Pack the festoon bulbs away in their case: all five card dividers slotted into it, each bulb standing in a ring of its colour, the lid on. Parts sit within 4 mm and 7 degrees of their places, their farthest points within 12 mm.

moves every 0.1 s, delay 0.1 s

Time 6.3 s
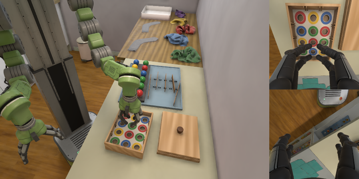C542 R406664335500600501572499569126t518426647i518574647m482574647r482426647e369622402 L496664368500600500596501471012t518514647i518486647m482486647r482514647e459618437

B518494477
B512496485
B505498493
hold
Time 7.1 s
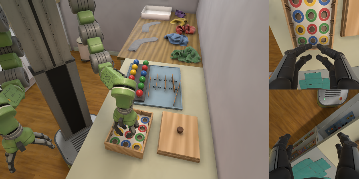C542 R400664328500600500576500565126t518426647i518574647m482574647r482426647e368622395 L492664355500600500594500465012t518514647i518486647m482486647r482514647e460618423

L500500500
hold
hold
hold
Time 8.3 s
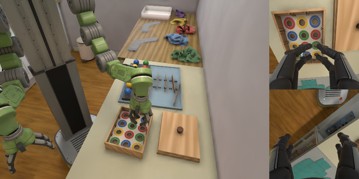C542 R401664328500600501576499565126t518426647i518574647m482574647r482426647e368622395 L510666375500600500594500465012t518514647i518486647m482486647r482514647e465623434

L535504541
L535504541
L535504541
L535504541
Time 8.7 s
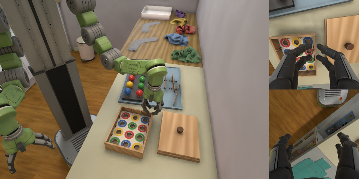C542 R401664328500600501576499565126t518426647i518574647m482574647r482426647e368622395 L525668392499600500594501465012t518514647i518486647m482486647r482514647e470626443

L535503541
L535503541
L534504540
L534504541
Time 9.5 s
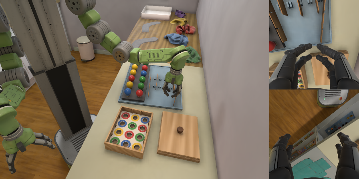C542 R401664328500600500576500565126t518426647i518574647m482574647r482426647e368622395 L556672428499600500594501465012t518514647i518486647m482486647r482514647e485623457

L529507534
L523510528
L515512519
L507512510
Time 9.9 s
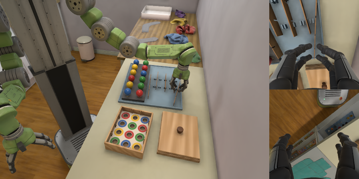C542 R401664328500600500576500565126t518426647i518574647m482574647r482426647e368622395 L568676442499600500594501465012t518514647i518486647m482486647r482514647e494618462

L501507503
hold
hold
hold
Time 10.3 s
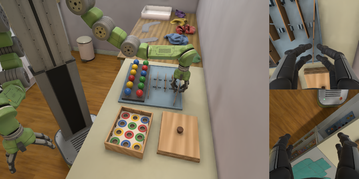C542 R401664328500600500576500565126t518426647i518574647m482574647r482426647e368622395 L570679444499600500594501465012t518514647i518486647m482486647r482514647e495617463

hold
L498499500
L497499499
hold
hold
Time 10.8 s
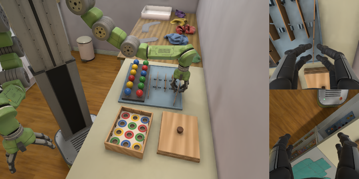C542 R401664328500600500576500565126t518426647i518574647m482574647r482426647e368622395 L569679443500600500594500465012t518514647i518486647m482486647r482514647e495618463

hold
L499504501500501500500
L499509501
L498513501
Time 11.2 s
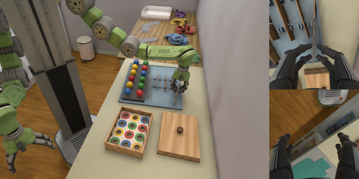C542 R401664328500600500576500565126t518426647i518574647m482574647r482426647e368622395 L569681443499600500593501464012t518514647i518486647m482486647r482514647e495618463

L498515502
L498515502
L499512501
L498509500
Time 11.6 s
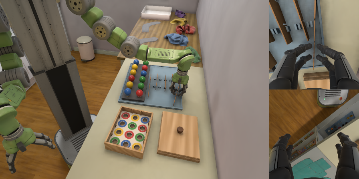C542 R401664328500600500576500565126t518426647i518574647m482574647r482426647e368622395 L569688444499600500593501464012t518514647i518486647m482486647r482514647e495618463

L498507500t500497500i500503500m500503500r500497500
L498505501t500495500i500505500m500505500r500495500
L499501502t500495500i500505500m500506500r500494500
Lt500495500i500506500m500506500r500494500
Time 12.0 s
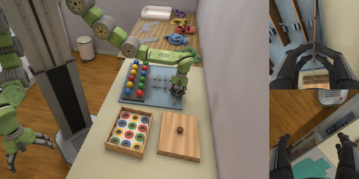C542 R401664328500600500576500565126t518426647i518574647m482574647r482426647e368622395 L569691444499600500593501464005t518511647i518489647m482489647r482511647e495618463

Lt500495500i500506500m500506500r500494500
Lt500499500i500502499m500502499r500498499
L499499500t500487493i500519489m500520489r500480489
Lt500476484i500535475m500536475r500464475
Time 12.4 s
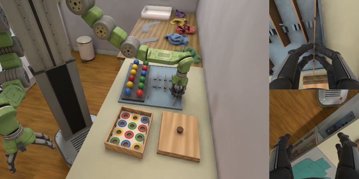C542 R401664328500600500576500565126t518426647i518574647m482574647r482426647e368622395 L569691444499600500593500464000t518508647i518492647m482492647r482508647e495618464

L499498500t500468477i500544464m500544463r500456463
L499495501i500543465m500543464
L498491501t500470479r500457465
L498486500m500543465
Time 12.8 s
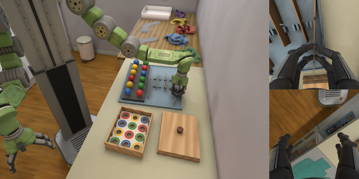C542 R401664328500600500576500565126t518426647i518574647m482574647r482426647e368622395 L569689444499600500593500464000t518505645i518494646m482494646r482506646e495618464

L498481500
L499475500
L498471499
L493465493
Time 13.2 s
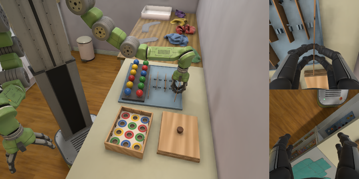C542 R401664328500600500576500565126t518426647i518574647m482574647r482426647e368622395 L569681444500600500593500464000t518505645i518494646m482494646r482506646e494618464

L485463485
L474475474500499501500
L465489464499498501500
L461497459
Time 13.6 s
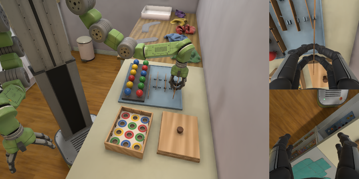C542 R401664328500600500576500565126t518426647i518574647m482574647r482426647e368622395 L562669435500600499594500465000t518505645i518494646m482494646r482506646e491619461

L461499458499499501500
L461500459499499501500
L461500459499499501500
L461500459499498501500
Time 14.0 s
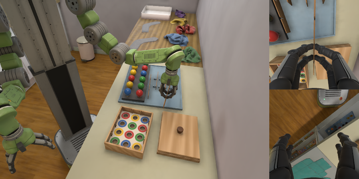C542 R401664328500600500576500565126t518426647i518574647m482574647r482426647e368622395 L545669417500600498594500467000t518505645i518494646m482494646r482506646e481624455

L462500459498498501500
L462501460
L462500460498499501500
L461500460
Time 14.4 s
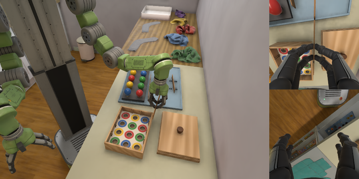C542 R401664328500600500576500565126t518426647i518574647m482574647r482426647e368622395 L529669398499600497595500469000t518505645i518494646m482494646r482506646e473627449

L462500460499499501500
L462500460499498501500
L463500460498498501500
L466501464
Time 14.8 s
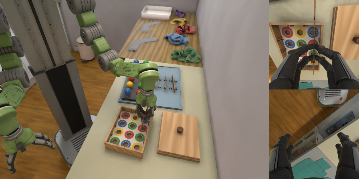C542 R401664328500600500576500565126t518426647i518574647m482574647r482426647e368622395 L513669380498600495596500472000t518505645i518494646m482494646r482506646e466627441

L471503470
L480506480499499500500
L488507488
L494505496
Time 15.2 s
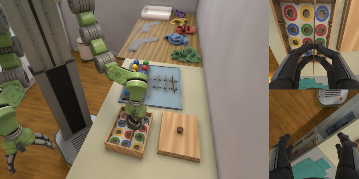C542 R400664328500600501576500565126t518426647i518574647m482574647r482426647e368622395 L502672368498600494596500473000t518505645i518494646m482494646r482506646e462626435

hold
L500499502499500500500
hold
L500499501
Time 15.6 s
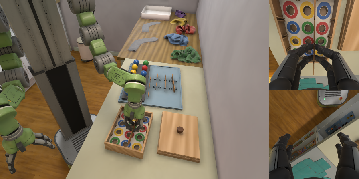C542 R401664328500600500576500565126t518426647i518574647m482574647r482426647e368622395 L501673367498600494596500473000t518505645i518494646m482494646r482506646e461627435

L501502501
L502506501
L501508501
L501507502
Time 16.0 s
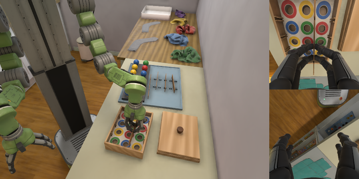C542 R401664328500600501576500565126t518426647i518574647m482574647r482426647e368622395 L502674367498600494596500473000t518505645i518494646m482494646r482506646e462627435

L500505504
L501504505
L500504504501500500500
L499504502502500499500
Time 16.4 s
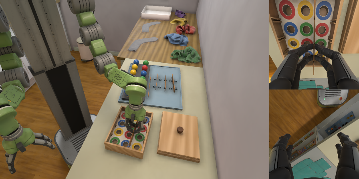C542 R401664328500600500576500565126t518426647i518574647m482574647r482426647e368622395 L502677368498600494596500473000t518505645i518494646m482494646r482506646e461628436

L499505500503500499500
L500507500503500499500
L499510499
L499512499501500500500
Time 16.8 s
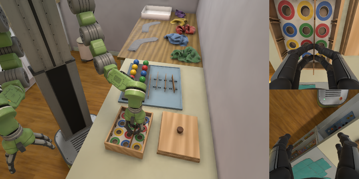C542 R400664328500600501576500565126t518426647i518574647m482574647r482426647e368622395 L502680368499600498596500473000t518505645i518494646m482494646r482506646e462627434

L499512499
L499512501
L499512501
L499512502
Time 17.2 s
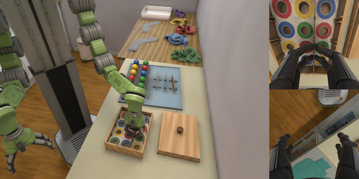C542 R401664328500600500576500565126t518426647i518574647m482574647r482426647e368622395 L502685368499600499596501473000t518505645i518494646m482494646r482506646e461627434

L499510502
L499512503
L499512503
hold
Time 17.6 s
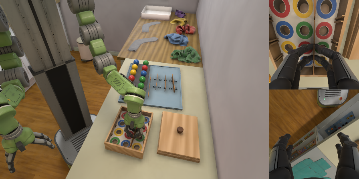C542 R400664328500600500576499565126t518426647i518574647m482574647r482426647e368622395 L502686367500600498596500473000t518505645i518494645m482494646r482506645e461627434

hold
hold
L499508502501500500500
L499504502502500500500t500477486i500535477m500535476r500466476
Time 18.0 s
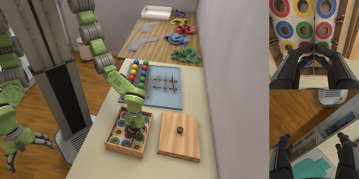C542 R400664328500600500576500565126t518426647i518574647m482574647r482426647e368622394 L502686367500600498596500473000t518505645i518494645m482494646r482506645e462627434

L499502501t500492496i500513494m500513494r500487494
L500501501t500501500i500500501m500500501r500500501
Lt500501500i500499500m500499500r500501500
L499501501t500501500i500499500m500499500r500501500
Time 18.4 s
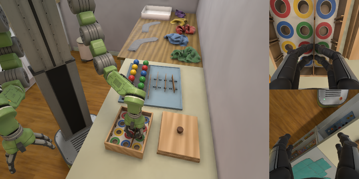C542 R401664328500600500576500565126t518426647i518574647m482574647r482426647e368623394 L502686367500600500596500473000t519507645i518492646m482492647r482507646e462627433

Lt500502499i500499499m500499499r500502499
Lt500503499i500497499m500497499r500503499
Lt500503499r500503499
L500499501t500501500
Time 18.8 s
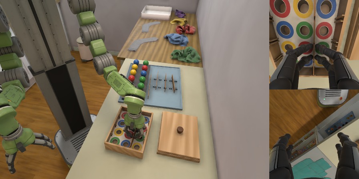C542 R401664328500600501576500564126t518426647i518574647m482574647r482426647e368622395 L502687367500600500596500473004t519510645i518490645m482490646r482510645e461627433

L500494501t500501501i500498501m500497501r500503501
L500488502t500502502i500498501
L500481504r500502501
L501477508t500502501r500502501
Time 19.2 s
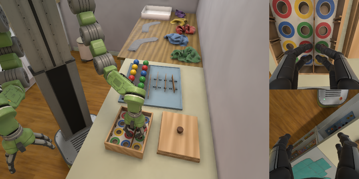C542 R401664328500600500576500564126t518426647i518574647m482574647r482426647e368622395 L502683368500600500596500473009t519512646i518487646m482487646r482512646e461627433

L506475520501499502500
L510477534501498505500t500499500i500501500m500501500r500499500
L513486545501498506500t500496499i500504499m500505498r500495498
L515496551502498506500t500499500i500501500m500501500r500498500e506508525
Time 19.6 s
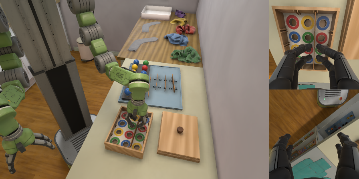C542 R400664328500600501576499565126t518426647i518574647m482574647r482426647e368622395 L505673378496600500597504474009t519512646i518487646m482487646r482513647e462628438

L516500553503498506500t500497498i500505498m500505498r500495498
L516500552502498506500t500501501i500499501m500499501r500501501
L515501552502498506500
L515501553502498506500t500502501
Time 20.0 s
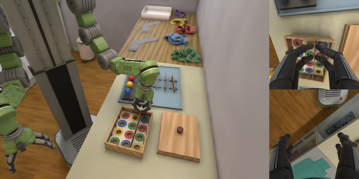C542 R401664328500600501576500565126t518426647i518574647m482574647r482426647e368622395 L511673400487599502597513477005t519511646i518490646m482490646r482510646e464630449

L515500553503498506500
L515500552503498506500r500501500
L514500552502498506500m500499500
L514501552502498505500
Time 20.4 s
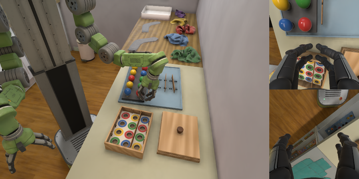C542 R401664328500600501576500565126t518426647i518574647m482574647r482426647e368622395 L517673422478597504596522481008t519512646i518488647m482489646r482512646e465626459

L514501551502498505500
L514501549502498505500
L512505544502498505500
L510509536502499504500
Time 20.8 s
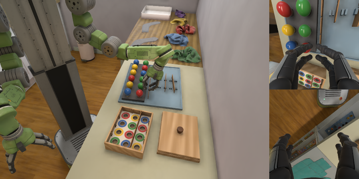C542 R401664328500600500576500565126t518426647i518574647m482574647r482426647e368622395 L523674444470595504594530485008t519512646i518488647m482488646r482512646e468620466

L506512523501499502500
L503512512
L500507504501500500500
L499502501
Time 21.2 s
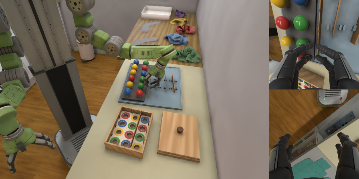C542 R401664328500600500576500565126t518426647i518574647m482574647r482426647e368622395 L526679453467594505593534486008t519512646i518488647m482488646r482512646e471621470

hold
L499499500
hold
hold
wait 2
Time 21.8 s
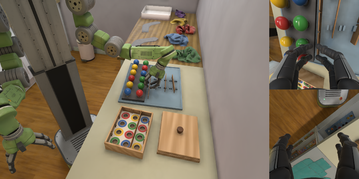C542 R401664328500600500576500565126t518426647i518574647m482574647r482426647e368622395 L526679453467594505593534486008t519512646i518488647m482488646r482512646e472622469

hold
L499506501
L499514501e501505500
L499517502e501505500
L499517501e500504500
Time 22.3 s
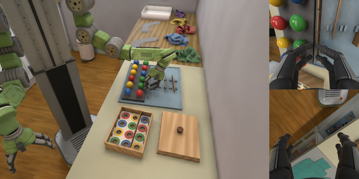C542 R401664328500600500576500565126t518426647i518574647m482574647r482426647e368622395 L525684453466594505593534486008t519512646i518488647m482488646r482512646e472623469

L499515501
L499512500
L503508500
L506506500t500498500i500503500m500502500r500498500
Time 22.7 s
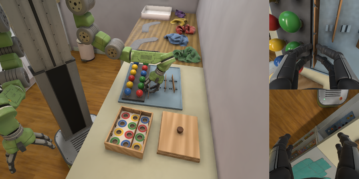C542 R401664328500600500576500565126t518426647i518574647m482574647r482426647e368623395 L526690453466594505593534486008t519512646i518488647m482488646r482512646e472625469

L505503500t500495500i500505500m500504500r500495500
L501501501i500505500m500504500
L499499502t500495500i500505500m500505500r500495500
Lt500501500i500501500m500505500r500495500
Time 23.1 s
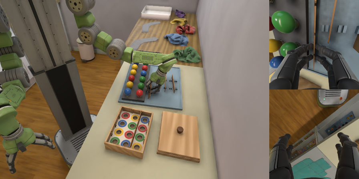C542 R401664328500600500576500565126t518426647i518574647m482574647r482426647e368623395 L528691453467594505593534486001t519508647i518491647m482491647r482509647e474625469

Lt500494497i500511495m500509496r500491496
Lt500481489i500529483m500526484r500473484
Lt500470480i500541468m500540469r500460468
L500496500t500468477i500543464m500542465r500457464
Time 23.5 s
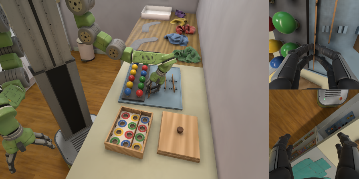C542 R401664328500600500576500565126t518426647i518574647m482574647r482426647e368623395 L528691453467594505593534486000t519507646i518494646m482493646r482506646e474625469

L499492500
L498486500499500497500t500469479r500458466
L498481501499500494500
L498475501498500489500
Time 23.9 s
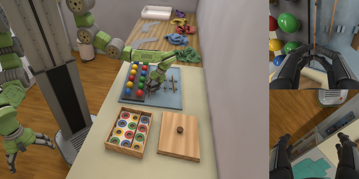C542 R401664328500600500576500565126t518426647i518574647m482574647r482426647e368623395 L528687453470595505594531486000t519506645i518494646m482494645r482506646e472625470

L497472501497500484500
L497473501497500481500
L497478500497500482500
L498487500498500489500
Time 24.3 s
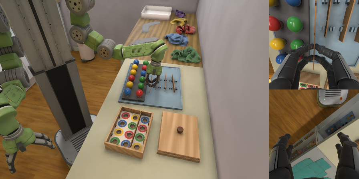C542 R401664328500600500576500565126t518426647i518574647m482574647r482426647e368623395 L528676454494600501599506485000t519506645i518494646m482494645r482506646e460627472

hold
hold
hold
hold
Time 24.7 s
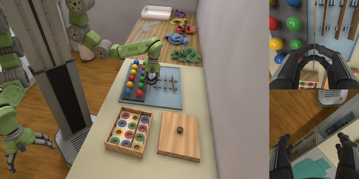C542 R401664328500600501576500565126t518426647i518574647m482574647r482426647e368623394 L528674453500600500599500485000t519506645i518494646m482494645r482506646e455629473

hold
hold
L498499501
hold
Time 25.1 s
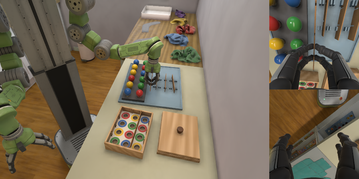C542 R401664328500600500576500565126t518426647i518574647m482574647r482426647e368623395 L528674453500600500599500485000t519506645i518494646m482494645r482506646e455629474

hold
hold
L498492499
L496485495
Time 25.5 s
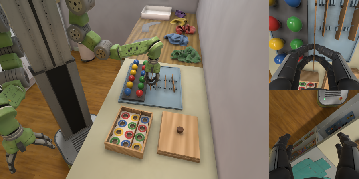C542 R401664328500600500576500565126t518426647i518574647m482574647r482426647e368623394 L528674453500600500599500485000t519506645i518494646m482494645r482506646e455629474

L490485481500501500500
L483489466
L478494456499502500500
L476498452498502501500
